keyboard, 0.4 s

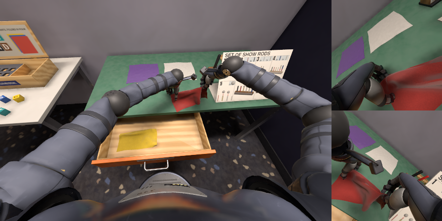R 223 442 491, -3 100 0, -13 0 99, 0, tips 16 40 123, 24 54 126, 4 55 125, -12 48 122, -27 51 109. L 61 555 521, 7 98 -19, 17 -20 -97, 47, tips 15 -16 125, 21 -77 125, 4 -78 125, -12 -78 122, -28 -80 109. Base. Head -3 54. Camera 1380, 0 81 58, 100 0 0

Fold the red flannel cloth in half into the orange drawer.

L> x13 thumb 0 -5 0 index 0 7 0 middle 0 6 0 ring 0 7 0 little 0 7 0
